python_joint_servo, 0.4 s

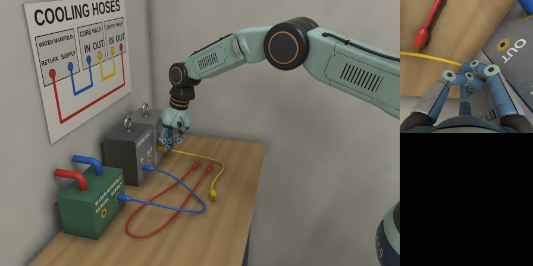R joints 33 61 50 12 50 -30, 608 -376 60, 23 -3 -97, 96 -14 23, 8, tips 0 23 114, 5 -3 141, -6 -3 142. Torso joints 280. Base. Camera 401 604 565, 10 -90 -41, -99 -11 0
arm.servo_j([0.569, 1.072, 0.875, 0.214, 0.879, -0.529])
arm.gripper.move(0.008)
arm.move_thumb(0.000, 0.023, 0.114)
arm.move_index(0.005, -0.003, 0.141)
arm.move_middle(-0.006, -0.003, 0.142)
torso.move(0.280)
base.move(0.000, 0.000, 0.000)

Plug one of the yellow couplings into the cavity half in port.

arm.servo_j([0.559, 1.122, 0.770, 0.205, 0.921, -0.507])
arm.gripper.move(0.006)
arm.move_thumb(0.000, 0.023, 0.113)
arm.move_index(0.000, 0.006, 0.144)
arm.move_middle(0.000, 0.006, 0.144)
